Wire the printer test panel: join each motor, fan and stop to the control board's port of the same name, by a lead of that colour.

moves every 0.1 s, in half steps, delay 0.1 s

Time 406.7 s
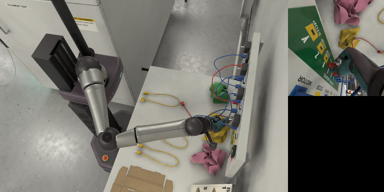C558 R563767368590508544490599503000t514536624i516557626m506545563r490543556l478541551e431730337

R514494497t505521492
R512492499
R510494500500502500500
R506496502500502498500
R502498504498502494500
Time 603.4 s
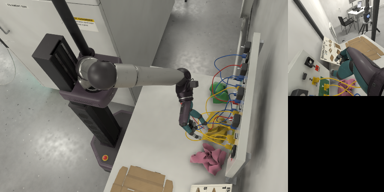C558 R520731343562546437424514436018t515523624i515571626m506544574r490540566l479539559e444656366

R425514569518558463500
R431520575522558463500e515496517
R438524579526556465500e515494519
R444528586530556465500
R452532588533554467500
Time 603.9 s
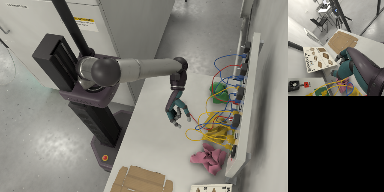C558 R505735359544543421413543476018t515523624i515571626m506544574r490540566l479539559e446655369

R456538590537554468500
R464540592539554470500
R470544593541554472500
R476546593543552474500e503524476
R482550591543552476500e501530470
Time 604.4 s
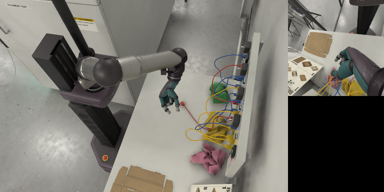C558 R497744376525556421423561519018t515523624i515571626m506544574r490540566l479539559e447658366

R486552589545552476500
R492554586547552478500
R498554584547552480500
R505556578549552484500
R509558574549552486500
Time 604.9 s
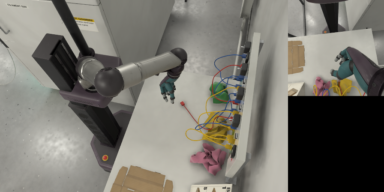C558 R494756396508577436449558564018t515523624i515571626m506544574r490540566l479539559e447665359

R513560567549554488500e494576444
R517560561546554490500e493584442
R522560553546556492500e490588446
R528560545544556496500e490582454
R530560537544558498500e488584457
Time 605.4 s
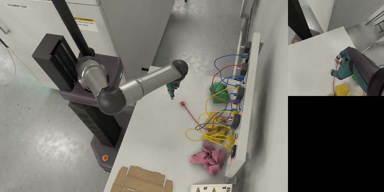C558 R497769410494594465485534593018t515523624i515571626m506544574r490540566l479539560e445681349

R533560529542560500500e484584459
R535560522540560504500e484588463
R535560514536562508500
R538560506534562510500
R538558498532562511500
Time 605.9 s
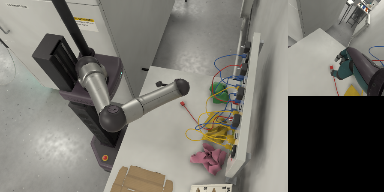C558 R504783417483599499528506596018t515523624i515571626m506544574r490540566l479539559e442698341

R541556488529562513500
R539554482527562517500
R537554476525562521500
R531550473521558523500
R525544475517552523500
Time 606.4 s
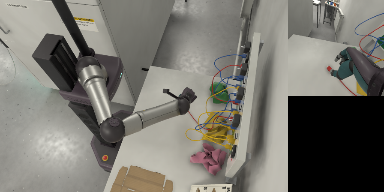C558 R513795415477593529569494572018t515523624i515571626m506544574r490540566l479539559e439712338

R519538479511542519500
R515536483507532514500
R509530488506522510500
R504520494
R500508498500506502500
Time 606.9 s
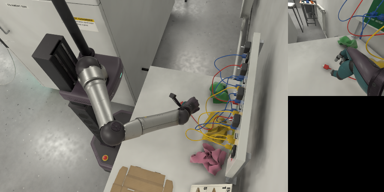C558 R517803411475587543586500551018t515523624i515571626m506544574r490540566l479539560e438716338

hold
hold
hold
R489514516516500509500
R483530531531500517500
